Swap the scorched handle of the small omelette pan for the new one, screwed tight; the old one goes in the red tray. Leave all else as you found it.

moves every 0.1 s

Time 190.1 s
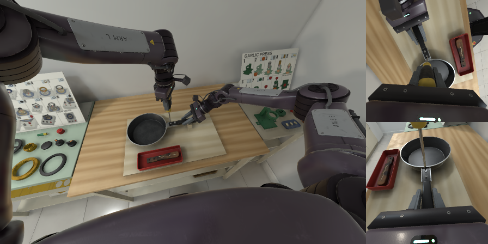C553 R503641357425564484480500598028e597558311 L486605353501600500484500401029e446511290

L500498497500450500500
L499500499500449500500
L498500499500449500500
L499500499500449500500
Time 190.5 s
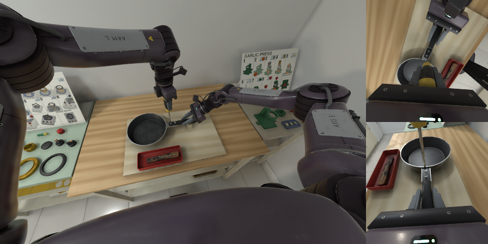C553 R503641357425564484480500598028e597558311 L486605353500600500558500419029e442517293

L499499498500449500500e499511505
L499499498500449500500e502506503
L499499499500449500500e504502501
L499499499500448500500e505501501
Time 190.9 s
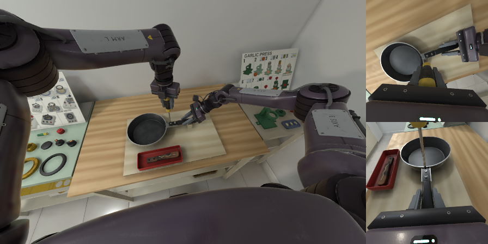C553 R503641357425564484480500598028e597558311 L486606354500600500599500483029e441519294

L499499498500448501500e504502501
L499499498500449501500e504503501
L499500498500449500500e504502501
L499499498500448500500e503501500
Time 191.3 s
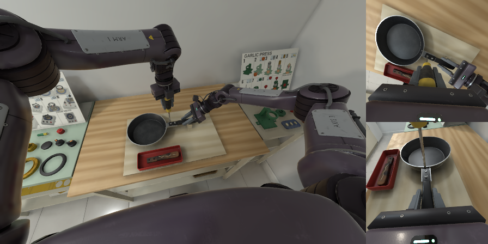C553 R503641357425564484480500598028e597558311 L486606353500600500581500558029e442519294

L499499498500448500500e503501500
L499499498500449500500e504502501
L499499498500449500500e503502501
L499500498500454500500e503503502
